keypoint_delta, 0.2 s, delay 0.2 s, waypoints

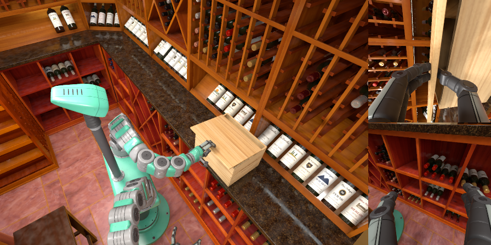R 17 1288 333, 49 35 80, 87 -9 -49, 126, tips 0 -75 146, 12 74 147, -12 74 147. L 150 922 676, 76 16 62, -13 99 -9, 3, tips 0 17 144, 12 -3 144, -12 -3 144. Camera 2206, 0 74 67, 100 0 0

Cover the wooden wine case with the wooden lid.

R501499499497500499498500501 L500505500495517495497527497t500478490i500527479m500526481
